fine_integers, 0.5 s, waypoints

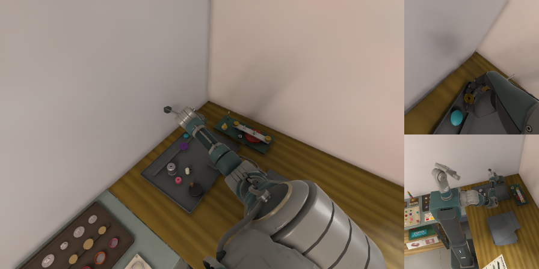R 579 -480 20, 14 0 -99, 31 -95 4, 19, tips 15 27 125, 24 61 126, 6 61 125, -9 40 61, -20 39 55. Base. Head -46 48. Camera 108 -61 683, 47 -48 -75, -72 -70 0
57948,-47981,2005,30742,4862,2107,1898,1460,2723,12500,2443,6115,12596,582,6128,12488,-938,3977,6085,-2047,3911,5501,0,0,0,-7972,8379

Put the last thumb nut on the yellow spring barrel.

57876,-47986,6029,30725,4861,2105,396,1648,4553,12003,2253,5134,12296,586,5529,12282,-1033,4072,5753,-2079,4024,5215,2,-3,2,-7968,8381
